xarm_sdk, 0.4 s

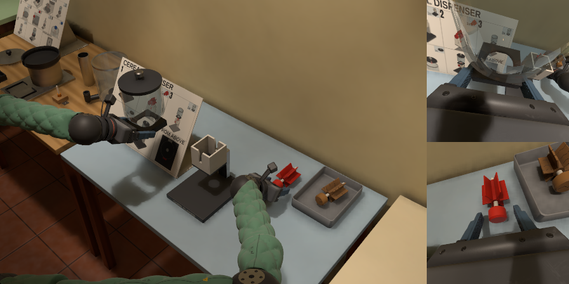R 821 -705 29, 75 -35 -56, -42 -91 0, 66. L 723 -283 256, 79 -35 -50, -41 -91 0, 90. Base. Camera -225 -850 1117, 72 25 -65, 31 -95 -2
right.set_servo_cartesian([821.0, -705.5, 29.3, 179.7, -56.0, -24.4])
right.set_gripper_position(510)
left.set_servo_cartesian([722.9, -283.1, 255.9, -179.7, -60.0, -24.5])
left.set_gripper_position(695)
base.move(0.0, 0.0, 0.0)

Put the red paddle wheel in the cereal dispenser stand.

right.set_servo_cartesian([823.5, -706.6, 26.1, 179.8, -56.0, -24.4])
right.set_gripper_position(201)
left.set_servo_cartesian([722.8, -282.8, 256.9, -179.7, -60.2, -24.5])
left.set_gripper_position(572)
base.move(0.1, 0.0, 0.0)
